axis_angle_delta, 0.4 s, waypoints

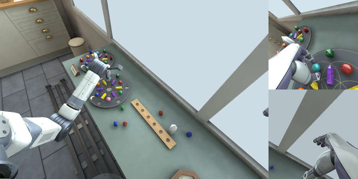R 641 -63 395, 0 0 -100, 100 0 0, 96, tips 15 -12 123, 21 106 124, 4 106 125, -13 107 122, -28 104 102. L 463 564 38, 2 4 -100, -50 -87 -5, 16, tips 16 -25 124, 16 -66 126, 6 -45 63, -10 -43 56, -22 -42 51. Camera 276 11 632, 35 49 -79, 81 -59 -1

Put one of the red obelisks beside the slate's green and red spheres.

right position: 0.0 0.0 0.0
left position: 0.8 -2.8 2.4; rotation: 0.59 -0.80 -0.11 0.1; gripper: 2.4; thumb: 0.0 0.5 0.0; index: -0.1 -0.9 0.0; middle: 0.0 0.1 0.9; ring: 0.0 0.2 0.8; little: 0.0 0.2 0.4
